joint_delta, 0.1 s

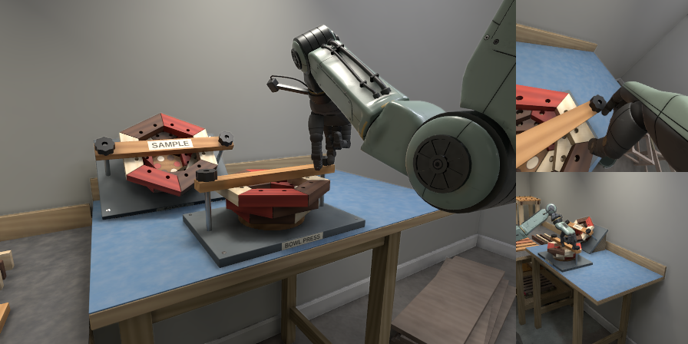R joints -32 17 108 -31 -100 44, 585 210 156, 0 0 -100, 91 -41 0, 37, tips 20 19 148, 18 97 150, 8 53 89, -13 48 79. Torso joints 689. Base. Camera -120 251 281, 96 17 -22, 17 -99 -1

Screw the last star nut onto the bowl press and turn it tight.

R479528455499506519497t499500500i501495500m500500499r500500500 B500500500
